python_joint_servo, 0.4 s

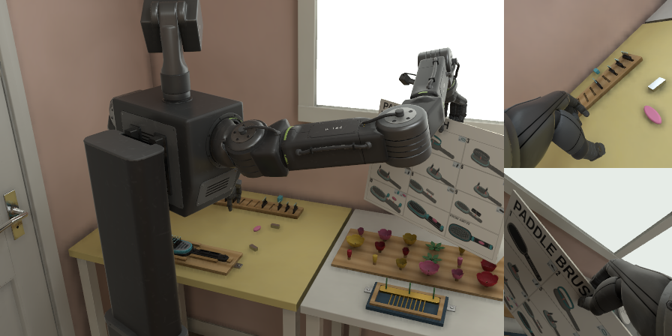R joints 121 71 -106 93 86 -68 23, 558 -402 1283, 0 0 -100, 100 0 0, 0, tips 12 30 105, 16 42 105, 4 41 103, -11 38 102, -23 41 92. L joints 1 25 -14 101 2 -67 40, 483 279 875, -1 0 -100, -94 -33 1, 32, tips 12 -9 104, 13 -71 106, 5 -36 63, -9 -33 56, -18 -33 50. Torso joints 872. Base. Camera -708 -958 1758, 66 64 -40, 68 -73 -4
right.servo_j([2.104, 1.234, -1.841, 1.615, 1.507, -1.192, 0.397])
right.gripper.move(0.000)
right.move_thumb(0.012, 0.030, 0.105)
right.move_index(0.016, 0.042, 0.105)
right.move_middle(0.004, 0.041, 0.103)
right.move_ring(-0.011, 0.038, 0.102)
right.move_little(-0.023, 0.041, 0.092)
left.servo_j([0.023, 0.443, -0.246, 1.765, 0.035, -1.162, 0.703])
left.gripper.move(0.032)
left.move_thumb(0.012, -0.009, 0.104)
left.move_index(0.013, -0.071, 0.106)
left.move_middle(0.005, -0.036, 0.063)
left.move_ring(-0.009, -0.033, 0.056)
left.move_little(-0.018, -0.033, 0.050)
torso.move(0.872)
base.move(0.000, 0.000, 0.000)

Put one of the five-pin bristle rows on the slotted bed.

right.servo_j([2.106, 1.236, -1.840, 1.617, 1.507, -1.194, 0.397])
right.move_thumb(0.012, 0.045, 0.098)
right.move_index(0.016, 0.032, 0.102)
right.move_middle(0.004, 0.040, 0.102)
right.move_ring(-0.010, 0.035, 0.101)
left.servo_j([0.422, 0.310, -0.315, 1.252, 0.046, -1.037, 0.613])
left.move_thumb(0.012, -0.008, 0.104)
left.move_middle(0.005, -0.037, 0.062)
left.move_ring(-0.009, -0.034, 0.056)
left.move_little(-0.017, -0.033, 0.050)
base.move(0.000, 0.000, 0.001)
